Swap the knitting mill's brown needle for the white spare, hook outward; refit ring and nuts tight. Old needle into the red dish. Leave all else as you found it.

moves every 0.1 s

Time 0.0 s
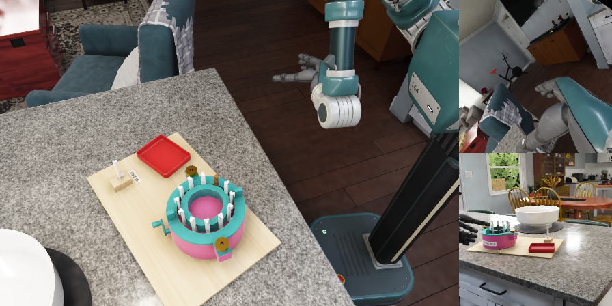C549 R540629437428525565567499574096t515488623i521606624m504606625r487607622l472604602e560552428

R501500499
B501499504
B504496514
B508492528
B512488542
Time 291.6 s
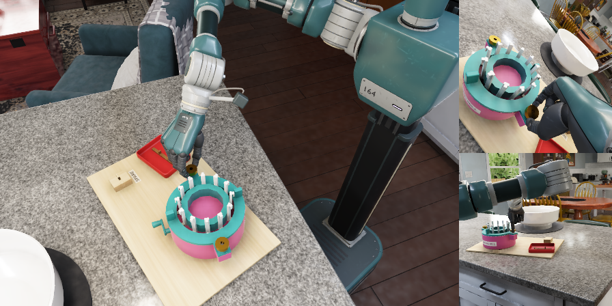C549 R477653374503600495441498419010t514529624i515565625m506544570r490540562l479539556e496589479

R502500500501543497500i502488496m500500497l501501498
R502500500501549497500t502508498i501490497m500500497r500500497l500501498
R503499500502553497500i501491498m500500497r500501497l500500498
R503499499502554497500t503511497i502488497m500500497l500500498e493488450
R502500499502555497500t502512497m500500497l500501498
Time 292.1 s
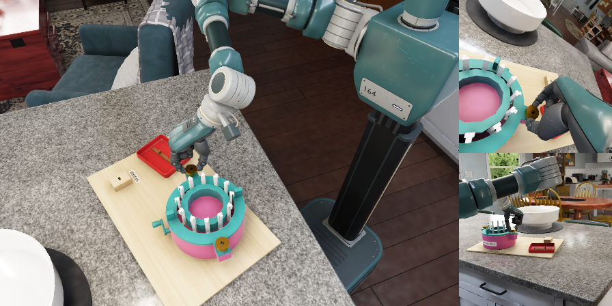C549 R478653374503600494400503495010t514529624i515565625m506544565r490541558l479540552e492585462

R503500499502554497500t503511497m500501498r499501499e499489448
R503499499502544497500i501490497
R502499499502531498500t503509498i501491498m500501499r500501499
R502500500501516499500i501492498r500501499
R502499500500506499500t503508498i501493498
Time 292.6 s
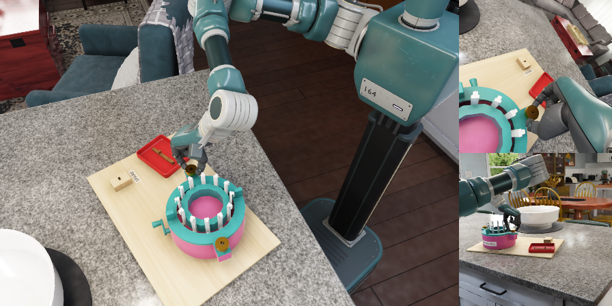C549 R478653374502600495413504550012t514528624i515565625m506545563r490542556l478541551e492583444

Rr500501499
hold
Rt502509498i501492498
Rt502511497i501490497
R502499499t502512497
R503499498
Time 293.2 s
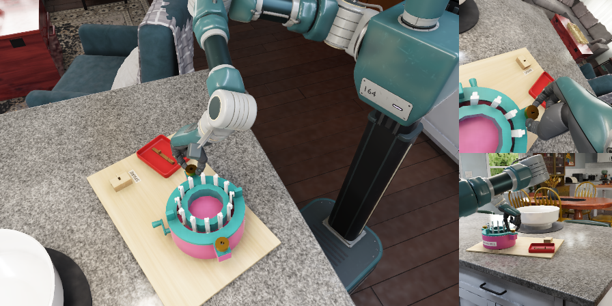C549 R478653374503600495414505550011t514528624i515565625m506545563r490543556l478541551e492583444

hold
Ri502489497
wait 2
R502500499500499500500t502506499i501493499
R502500499500497500500t500501500i500499500
R502500499500494500500t500499500i500501500
R502500500500489500500t500498500i500501500
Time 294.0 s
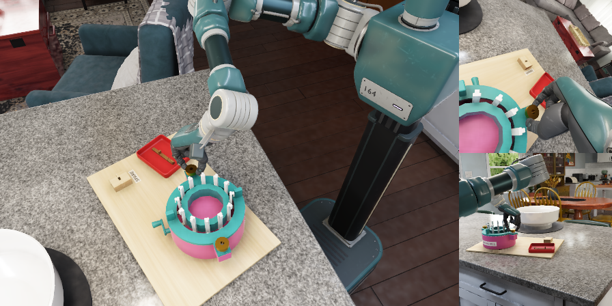C549 R478653373503600495412505546013t514528624i515567625m506545563r490543556l478541551e492583444

R501500500499478501500t500497500i500501500
R501500501499466502500t500497500i500501500e500499531
R501499501499456503500i500501500
R501499501499451503500i500501499
R501499500498448503500
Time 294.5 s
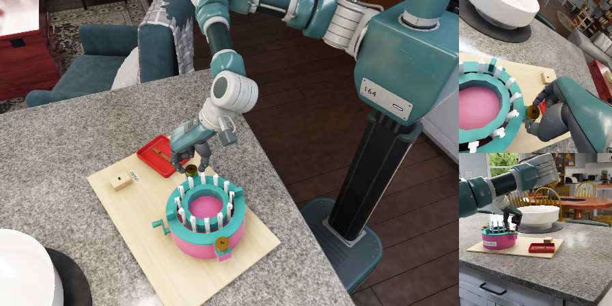C549 R478653373503600496401502486017t514525624i515569625m506545563r490543556l478541551e492584460

R501500500498448503500t500498500m500499505r500499502l501498502e507512548
R501500500498451503500t501498500i500501501m500498507r500498506l500498505
R501500500498454503500m500498507r500499504l500498505e508505530
R500499500498461503500m500500503r500499502
R500499499499470502500m500500502r500500502
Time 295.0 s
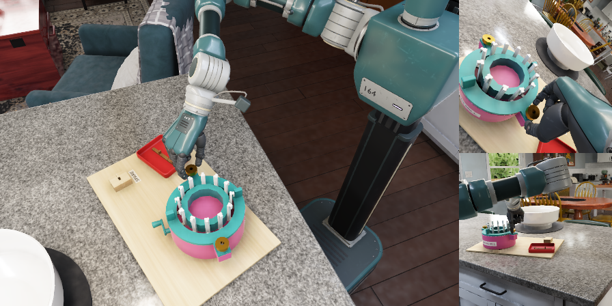C549 R478653374502600495444497417018t515523624i515571626m506543570r490541561l478539556e496587478

R501500499499482501500m500500502l501500502
R501500499499492500500m500500502r500500502
R502500501500498500500m500500502r500500502
R502499501r500500502l500500502
Ri500499500m500501502r500499503
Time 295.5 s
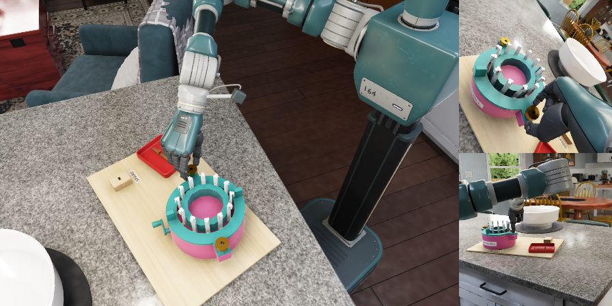C549 R478653374503600495459496409018t515523624i515571626m506542573r490541564l479539558e496588479

Rt500504500i500494500
R501500500500501500500
R501500500500503500500
R502500500500505500500t500503500i500495499
R502500501501514499500t500508498i501490497m500500498r500501498l500501498
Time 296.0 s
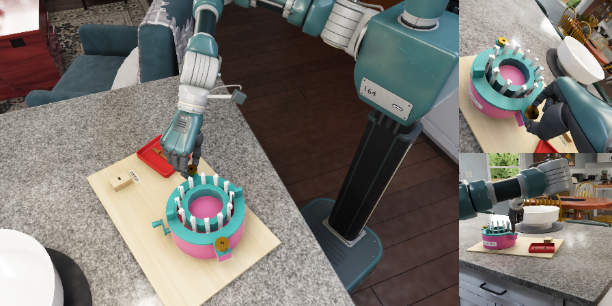C549 R477653374503600495456496411013t515527624i515566626m506543574r490540566l479539559e496588479

R502500501501528498500t501513497i502486496m500500497r500500497l501500497e497502493
R502500500501540498500t502511497m500500497r500500497l501501497
R503499500501548498500m500500497r500500497l501501497
R503499500502552497500t502508498i502489497m500500497r500500497
R503499499502554497500t501507498i501490497m500500497r500500497l500500498e492489453
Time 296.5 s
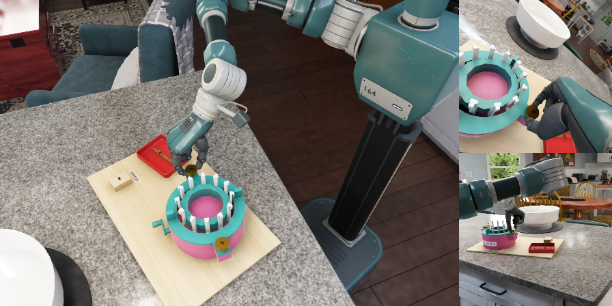C549 R478653374503600495408501460010t515529624i515565625m507544569r490540561l479540555e493587469

R503499499502554497500t501506498m500500497r500500497l500500498
R503499499502554497500i501491498m500500497l500500498e498490447
R503499500502548497500t502509498i502490498m500500497r500501497l500501498e501490454
R503499500502536498500t502511497i502488497m500500497
R503499500501522499500t502512497m500501498l500501499
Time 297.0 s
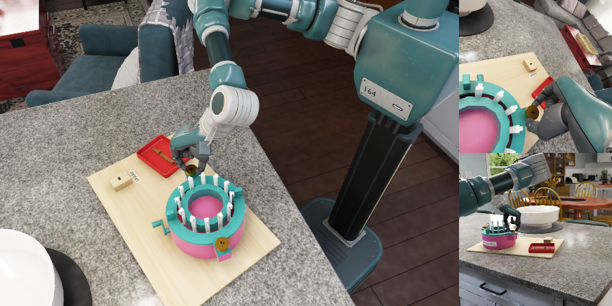C549 R478653374502600495410504543011t515528624i516565625m507544564r491541557l479541552e492582446

R503499499500510499500t502510498i501489497r499501499l500501499
Rt502508498i501491497m500501499
Rt502507498r499501499
Rt501505499i500493498r500502499
Rt500503499i500497499r500501500
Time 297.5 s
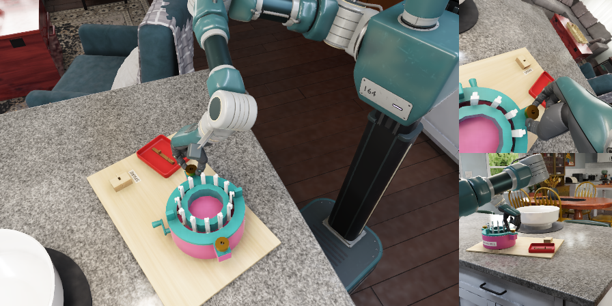C549 R478653374502600495414505551012t515528624i515565625m507545563r490542556l478542551e492582444

R502499499500498500500t499500500i500499500r500499500
R502499500500495500500t500499500i501500500
R502500500500492500500t500498500i500501500
R502500500500483501500t500497500i500501500
R501500500499472502500t500497500i500502500
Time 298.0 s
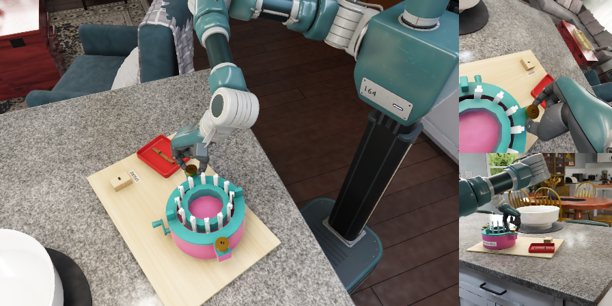C549 R478653373503600495408504539015t515526624i515568625m507545563r490541556l478542551e492582446

R501499501499461502500
R501499501499453502500i501502500e502504545
R501499500499449503500i500501500
R502500500498447503500t500499500m500499503r500499502l500499501
R501500500498449503500m500499507r500499506l500498504
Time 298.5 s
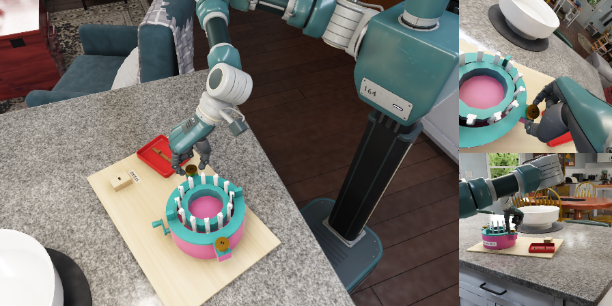C549 R478653374503600496409501459018t515524624i515570625m507545563r490541557l478542551e493585468

R501499500498452503500m500498507r500500504l501497504e508508535
R501499499498457503500m500500506r500500503l501499505e507502523
R500498499498466503500m500500502r500500502
R500499499498475502500m500500502r500499503l500500503
R501499500499487501500m500500502r500499503
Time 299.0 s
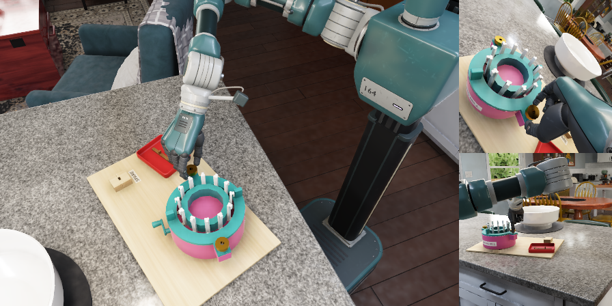C549 R478653374502600495455497411018t515523624i515570625m507543571r490540563l479539558e496588479

Rr500500502l500500502
R502500500500499500500m500501502r500500502
hold
Rr500500501
Rt501502501i500497500
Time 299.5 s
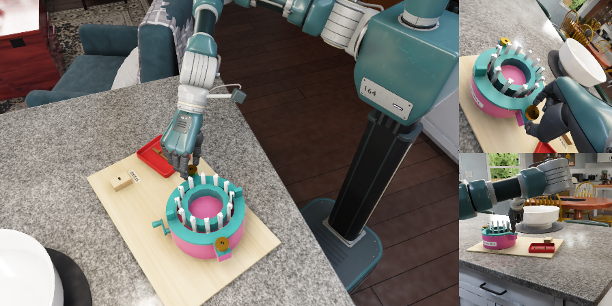C549 R478653374502600495459496409019t515523624i515570625m507544574r490540566l478539560e496588480

R502500500500501500500t501504501i500495500
R502500500501502500500t500504500
R502500500501504500500t500504499i500496499
R502499500500509499500t500508498i501492498m500500498r500501498l501500498
R502499500500521498500t501512497i502487497m500500497r500500497e498504496
